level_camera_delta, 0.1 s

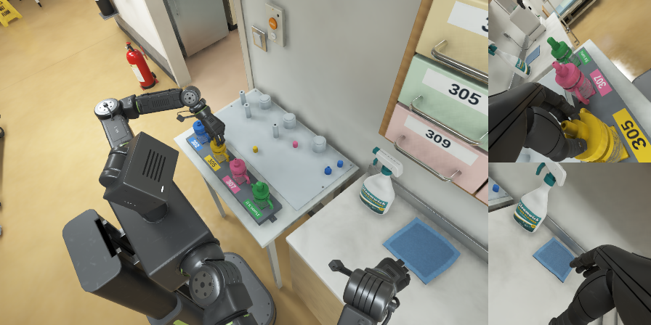R 204 768 187, 0 100 0, 80 0 60, 81, tips 13 -10 103, 18 89 104, 3 90 105, -11 90 102, -24 88 86. L -240 888 756, 0 100 0, -73 0 69, 20, tips 13 -20 105, 21 -53 106, 5 -52 106, -8 -35 47, -18 -35 43. Base. Camera 1009, -12 80 58, 99 15 0

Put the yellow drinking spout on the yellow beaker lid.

R500500500 L500501500500500500486t501496499i499502499m500502499r500500500l500500500 B500500500
